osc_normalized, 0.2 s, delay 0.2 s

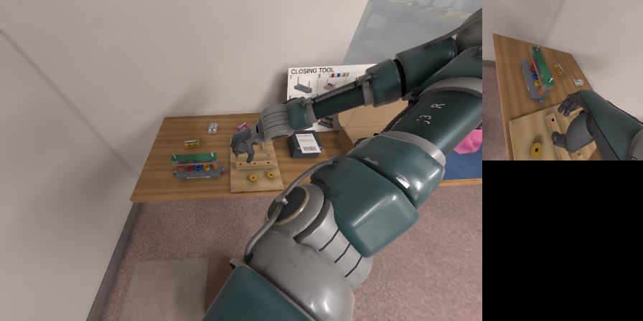R 309 -399 129, 0 1 -100, 98 -18 0, 38, tips 15 20 124, 24 74 125, 6 73 125, -10 40 65, -21 39 59. Base. Head -54 50. Camera 79 -91 571, 39 -50 -77, -80 -59 -2

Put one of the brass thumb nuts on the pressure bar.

[-0.206, -0.106, -0.119, -0.008, 0.007, 0.213, 0.21, 0.000, 0.000, 0.000, 0.000, 0.000, 0.000, 0.000, 0.000, 0.000, 0.000, 0.000, 0.000, 0.000, 0.000, 0.000, 0.000, 0.000, 0.000, 0.000, 0.000]
